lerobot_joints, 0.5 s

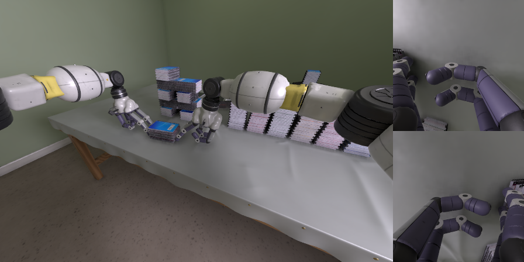R joints 107 9 -100 71 109 -78 -18, 805 57 -10, 4 19 -98, 20 96 19, 69, tips 29 40 152, 29 134 227, -29 136 226, -29 34 156. L joints 114 36 -122 55 -55 85 90, 896 501 -13, -4 -17 -98, 20 97 -17, 71, tips 29 -40 152, 29 -137 224, -29 -137 224, -29 -34 156. Torso joints 350. Camera 182 10 473, 84 9 -53, 11 -99 0
{"right_j1.pos": 107.4, "right_j2.pos": 8.8, "right_j3.pos": -99.6, "right_j4.pos": 70.6, "right_j5.pos": 109.3, "right_j6.pos": -77.5, "right_j7.pos": -18.3, "right_grip.pos": 34, "right_thumb_x.pos": 29.5, "right_thumb_y.pos": 40.2, "right_thumb_z.pos": 152.4, "right_index_x.pos": 29.5, "right_index_y.pos": 134.5, "right_index_z.pos": 227.1, "right_middle_x.pos": -29.5, "right_middle_y.pos": 135.7, "right_middle_z.pos": 226.3, "right_ring_x.pos": -29.5, "right_ring_y.pos": 34.4, "right_ring_z.pos": 156.0, "left_j1.pos": 114.0, "left_j2.pos": 35.9, "left_j3.pos": -121.8, "left_j4.pos": 54.5, "left_j5.pos": -55.2, "left_j6.pos": 85.1, "left_j7.pos": 90.5, "left_grip.pos": 35, "left_thumb_x.pos": 29.5, "left_thumb_y.pos": -40.2, "left_thumb_z.pos": 152.1, "left_index_x.pos": 29.5, "left_index_y.pos": -137.2, "left_index_z.pos": 224.5, "left_middle_x.pos": -29.5, "left_middle_y.pos": -137.3, "left_middle_z.pos": 224.4, "left_ring_x.pos": -29.5, "left_ring_y.pos": -34.5, "left_ring_z.pos": 156.0, "t1.pos": 349.8}

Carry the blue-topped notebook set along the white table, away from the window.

{"right_j1.pos": 107.8, "right_j2.pos": 6.7, "right_j3.pos": -100.3, "right_j4.pos": 68.3, "right_j5.pos": 109.6, "right_j6.pos": -80.2, "right_j7.pos": -18.5, "right_grip.pos": 36, "right_thumb_x.pos": 29.5, "right_thumb_y.pos": 40.1, "right_thumb_z.pos": 152.5, "right_index_x.pos": 29.5, "right_index_y.pos": 137.4, "right_index_z.pos": 225.7, "right_middle_x.pos": -29.5, "right_middle_y.pos": 138.6, "right_middle_z.pos": 224.9, "right_ring_x.pos": -29.5, "right_ring_y.pos": 34.4, "right_ring_z.pos": 156.4, "left_j1.pos": 114.3, "left_j2.pos": 35.4, "left_j3.pos": -122.1, "left_j4.pos": 54.5, "left_j5.pos": -55.8, "left_j6.pos": 85.3, "left_j7.pos": 90.4, "left_grip.pos": 17, "left_thumb_x.pos": 29.5, "left_thumb_y.pos": 31.9, "left_thumb_z.pos": 223.4, "left_index_x.pos": 29.5, "left_index_y.pos": -45.5, "left_index_z.pos": 229.2, "left_middle_x.pos": -29.5, "left_middle_y.pos": -46.0, "left_middle_z.pos": 229.1, "left_ring_x.pos": -29.5, "left_ring_y.pos": 56.9, "left_ring_z.pos": 233.4, "t1.pos": 350.0}
